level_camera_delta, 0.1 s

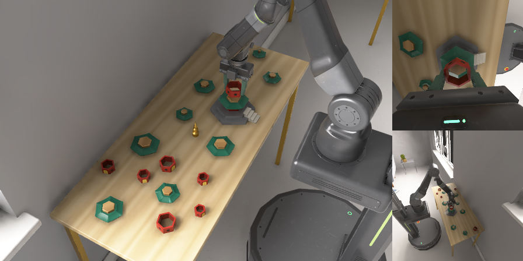R 142 1038 1150, 0 100 0, 88 0 -47, 56. Base. Camera 1852, 0 74 67, 100 0 0

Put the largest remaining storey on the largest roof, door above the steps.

R499507497500502500492 B500500500
